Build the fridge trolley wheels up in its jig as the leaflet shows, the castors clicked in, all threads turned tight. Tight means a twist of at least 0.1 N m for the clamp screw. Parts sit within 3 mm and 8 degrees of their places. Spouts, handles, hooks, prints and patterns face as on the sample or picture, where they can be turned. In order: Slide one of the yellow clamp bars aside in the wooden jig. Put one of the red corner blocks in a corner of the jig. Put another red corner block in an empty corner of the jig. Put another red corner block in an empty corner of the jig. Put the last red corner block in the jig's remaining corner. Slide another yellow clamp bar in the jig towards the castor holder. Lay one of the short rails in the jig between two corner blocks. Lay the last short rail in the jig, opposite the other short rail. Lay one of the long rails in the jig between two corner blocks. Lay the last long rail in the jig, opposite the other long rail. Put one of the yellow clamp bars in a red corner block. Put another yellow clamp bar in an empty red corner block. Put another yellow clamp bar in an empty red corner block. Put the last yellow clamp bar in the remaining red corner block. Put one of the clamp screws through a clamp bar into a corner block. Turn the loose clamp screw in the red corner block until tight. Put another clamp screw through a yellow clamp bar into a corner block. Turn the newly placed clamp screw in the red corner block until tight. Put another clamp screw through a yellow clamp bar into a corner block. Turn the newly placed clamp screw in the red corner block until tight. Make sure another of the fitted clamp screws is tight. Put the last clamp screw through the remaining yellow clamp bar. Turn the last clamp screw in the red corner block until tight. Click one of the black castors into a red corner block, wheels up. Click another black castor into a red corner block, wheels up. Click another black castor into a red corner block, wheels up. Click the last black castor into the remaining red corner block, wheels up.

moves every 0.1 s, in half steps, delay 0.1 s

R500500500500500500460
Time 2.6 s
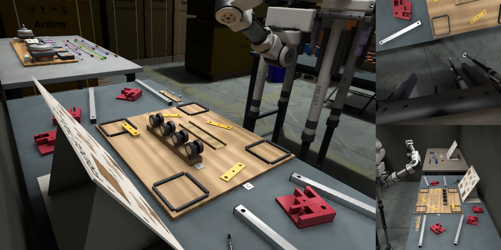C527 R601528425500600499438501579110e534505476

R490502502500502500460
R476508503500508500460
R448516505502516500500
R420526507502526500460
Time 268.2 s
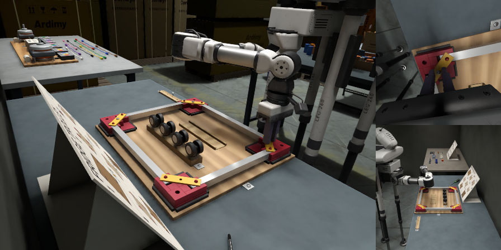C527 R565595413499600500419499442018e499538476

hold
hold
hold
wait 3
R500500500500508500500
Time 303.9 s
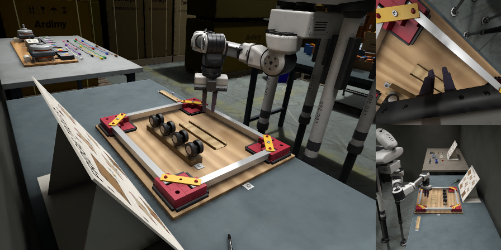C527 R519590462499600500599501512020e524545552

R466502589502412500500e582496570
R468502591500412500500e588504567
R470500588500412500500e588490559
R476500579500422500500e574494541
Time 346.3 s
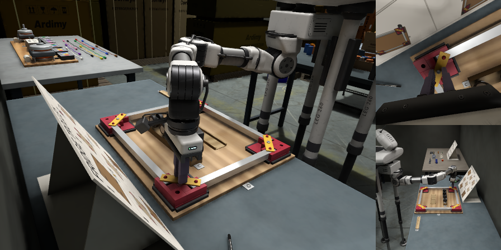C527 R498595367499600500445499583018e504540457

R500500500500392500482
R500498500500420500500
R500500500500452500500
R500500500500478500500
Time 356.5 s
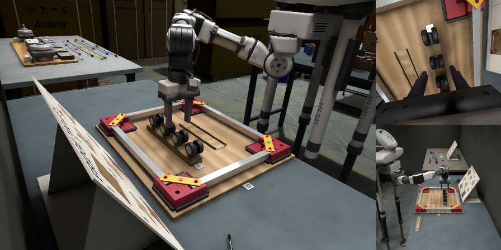C527 R495584413499600500419499442054e503523504

R500540500
R500538500
R500536498
R500534500
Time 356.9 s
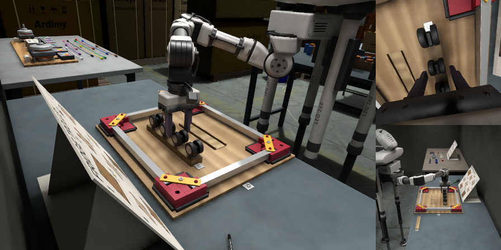C527 R495592413499600500419499442054e502527503

R500528500
R500516500
hold
hold
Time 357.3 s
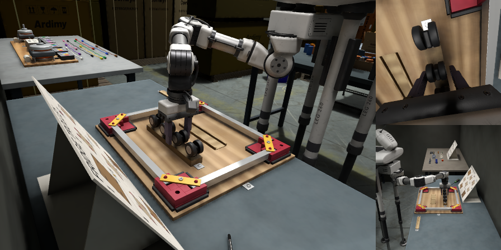C527 R495596413499600500419499442054e502529503

R500500502500498500460
R500500500500498500460
R500500500500500500460
R500500500500500500460
R500500500500500500462
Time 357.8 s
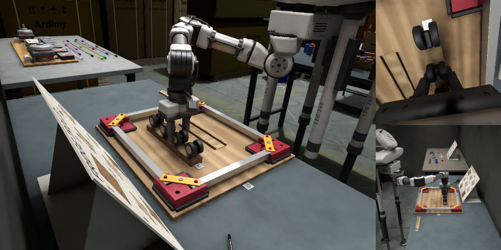C527 R495596413499600500419499441038e502529503

hold
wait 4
R500484500
R498466500
R494444501500494500500
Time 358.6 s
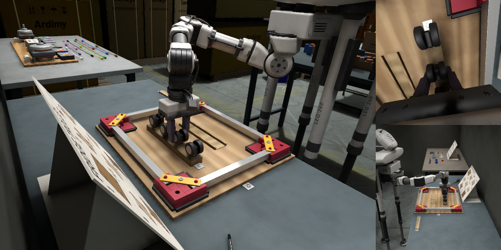C527 R495593413499600500419499441037e502527503

R486432501500484500500
R462430502500458500500
R439440503500432498500
R425464504500416500500
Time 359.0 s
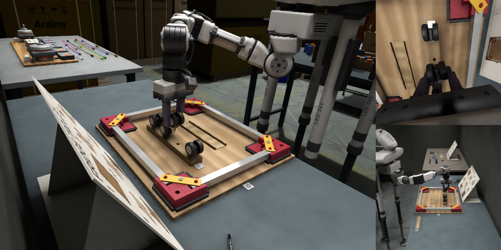C527 R487579414500600500439500420037e503524503

R419484505500410500500
R420498507500408502500
R422506510500406502500
R426508518500406502500
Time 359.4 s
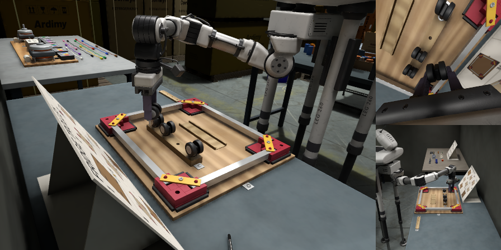C527 R471578415500600500502500400037e501529500

R430508527500406500500
R436506534500406500500
R439508540500406500500
R442506543500408500500
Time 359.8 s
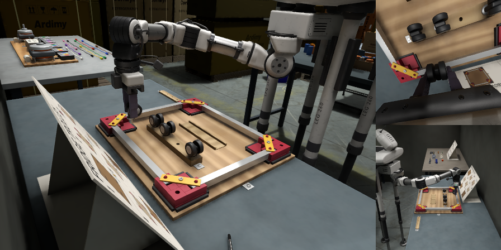C527 R457579422500600501565501424037e500533500

R443506547500408500500
R446508552500406500500
R448508554500406500500
R449506556500406500500
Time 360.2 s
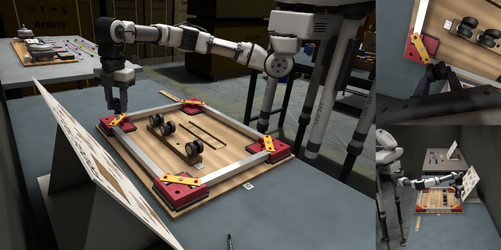C527 R445581433500600501598500482037e500536503

R451506557500408500500
R457508556500416500500
R462506551500426500500
R471504539500442500500
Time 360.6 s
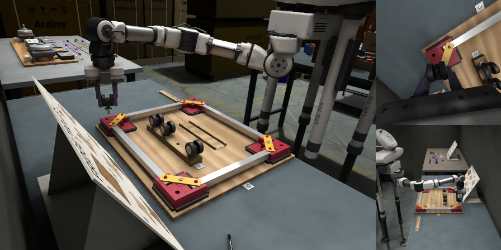C527 R435582445500600501591500542037e500537506

R481502527500460500500
R491500514500480502500
R497500505
hold
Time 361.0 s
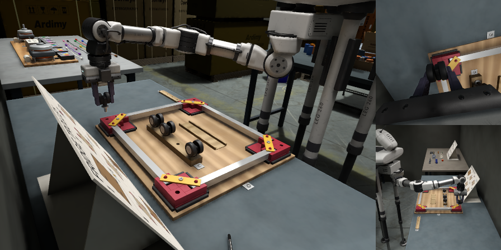C527 R433583448499600501581500558037e501538507

hold
hold
R502510500
R502520500
R500522500
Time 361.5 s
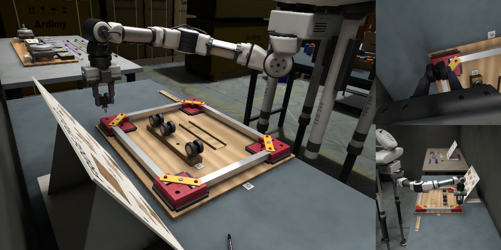C527 R433585448499600501582500558037e501539507

R500518500
R500512500
R500510500
R500508500
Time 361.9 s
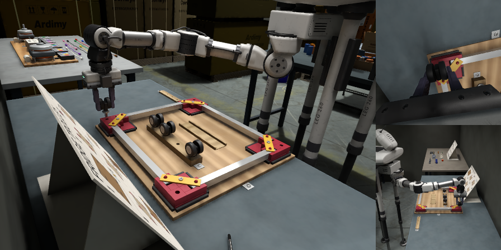C527 R433588448499600501582500558037e500540508

R500506500
R500506500
R500508500
R500510500
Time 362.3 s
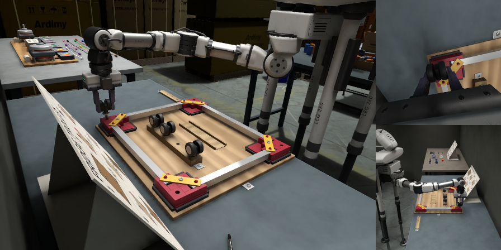C527 R433590448499600501582500558037e500541508

R500510500
hold
hold
hold
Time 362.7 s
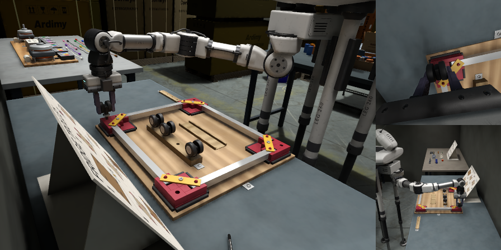C527 R433591448500600501582500558037e500542508

hold
R500506500
R500510500
R500516500
R500516500
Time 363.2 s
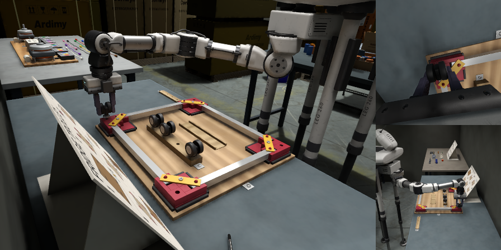C527 R433592448499600501582500558037e500543508

R498516500
R498512500
R498514500
hold
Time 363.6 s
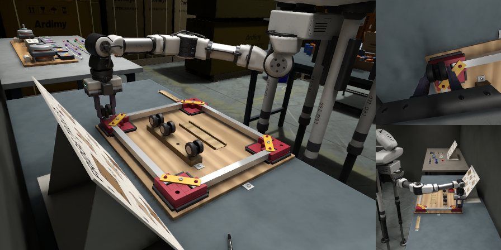C527 R433594448499600501582500558037e500543508

hold
R498516500
R500518500
R500520500
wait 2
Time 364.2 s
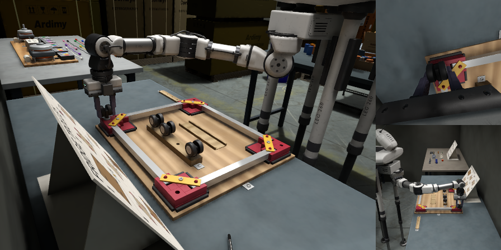C527 R433594448500600501582500558037e500543508

R498524500
R498528500
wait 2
R500524500
R500518500
R500512500
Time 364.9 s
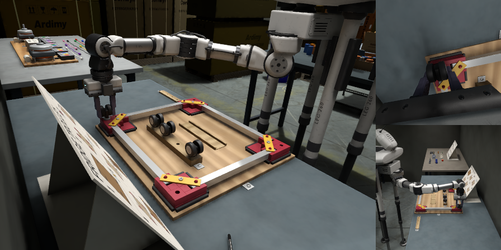C527 R433594448499600501582500558037e500543508

R500506500
R500500500
R500496500
hold
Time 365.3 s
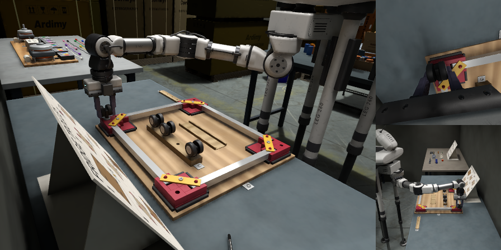C527 R433594448499600501582500558037e500543509

hold
R500498500
R500500500500498498513
hold
R500500500500500500500
hold
